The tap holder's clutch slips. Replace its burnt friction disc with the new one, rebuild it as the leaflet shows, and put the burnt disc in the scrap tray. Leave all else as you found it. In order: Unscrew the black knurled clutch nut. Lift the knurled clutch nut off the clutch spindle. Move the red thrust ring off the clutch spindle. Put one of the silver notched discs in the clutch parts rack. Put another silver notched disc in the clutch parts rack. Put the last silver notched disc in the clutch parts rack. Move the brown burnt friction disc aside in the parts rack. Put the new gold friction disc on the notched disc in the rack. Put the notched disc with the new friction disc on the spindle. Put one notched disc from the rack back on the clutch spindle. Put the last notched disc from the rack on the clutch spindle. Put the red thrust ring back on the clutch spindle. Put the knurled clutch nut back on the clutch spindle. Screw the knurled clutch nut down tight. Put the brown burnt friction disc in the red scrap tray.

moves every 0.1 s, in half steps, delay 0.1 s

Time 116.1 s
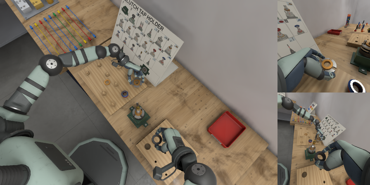C568 R514646267455589504509500600017t514519604i513560605m505538553r492537547e511616177 L493697349510570430401501487035t513493605i512429606m505462553r491464547e403645342

hold
hold
L498510499502506500500
L497524497502510500500
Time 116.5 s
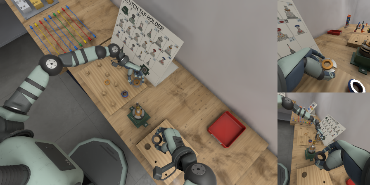C568 R514646267455589504509500600017t514519604i513560605m505538553r492537547e511616177 L493697349511570429401502487035t513493605i512429606m505462553r491464547e403645343

L499530496500508500500
L498526499
L495522497
L496518499
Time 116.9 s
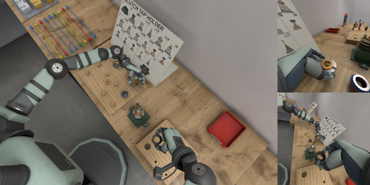C568 R514646267455589504509500600017t514519604i513560605m505538553r492537547e511616177 L493702349507570429400502492035t513493605i512429606m505462553r491464547e407651341

L496510499
L498502499
hold
hold
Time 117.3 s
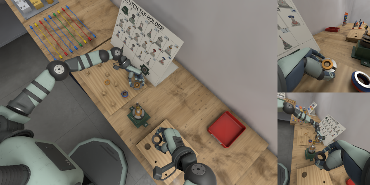C568 R514646267455589504509500600017t514519604i513560605m505538553r492537547e511616177 L493705349507570429400502492037t512494605i512427605m505462553r491464547e407653340

Lt500488499i501512499
Lt500496500i500504500
Lt500501500i500499500
hold
Lt500501500i500499500
Lt500501500
Lt500503500i500497500
Lt500507500i500493500m500501503r500501502
Lt500506500m500500505r500501504
Lm500500505r500501504
Lm500500505r500501505
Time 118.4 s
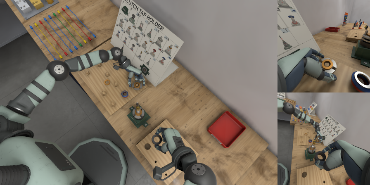C568 R514646267455589504509500600017t514519604i513560605m505538553r492537547e511616177 L493705349507570429400502492046t512501605i512421606m505463556r491465548e407653340

Lm500501504r500501505
L496496499m500500503
L497480503m500500502
L495462503r500500501
